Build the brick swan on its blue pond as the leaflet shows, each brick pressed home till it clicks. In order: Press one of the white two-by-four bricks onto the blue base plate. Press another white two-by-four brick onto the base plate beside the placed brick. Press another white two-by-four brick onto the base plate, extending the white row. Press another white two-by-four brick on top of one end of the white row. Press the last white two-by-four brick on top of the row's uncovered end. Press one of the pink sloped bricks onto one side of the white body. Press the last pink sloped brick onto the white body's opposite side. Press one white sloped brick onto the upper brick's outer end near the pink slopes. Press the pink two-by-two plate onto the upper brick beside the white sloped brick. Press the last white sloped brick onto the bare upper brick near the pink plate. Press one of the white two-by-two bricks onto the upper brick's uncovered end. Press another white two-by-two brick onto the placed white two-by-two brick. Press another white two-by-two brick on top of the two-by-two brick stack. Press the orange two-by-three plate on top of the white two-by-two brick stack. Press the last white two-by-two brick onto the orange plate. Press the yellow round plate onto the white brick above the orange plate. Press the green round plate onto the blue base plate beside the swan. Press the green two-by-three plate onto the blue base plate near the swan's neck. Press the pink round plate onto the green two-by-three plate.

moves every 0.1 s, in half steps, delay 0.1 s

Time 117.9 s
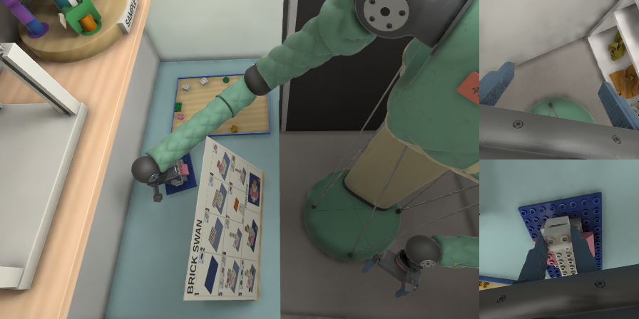C565 R412748344510598518405515474030e500695417 L593768250468586461422500563110e734696267

R504504505491500504500
R503506503480500510500
R503504503475500514500
R503504503477500513500
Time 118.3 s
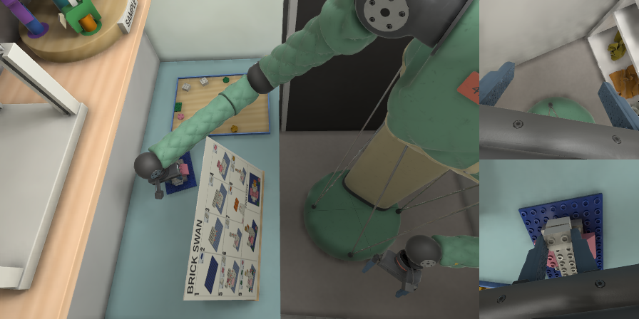C565 R412748344507599511404510473030e504696420 L593768250468586461422500563110e734696267

R503508501485500510500
R502512499
R502516499
R503520501
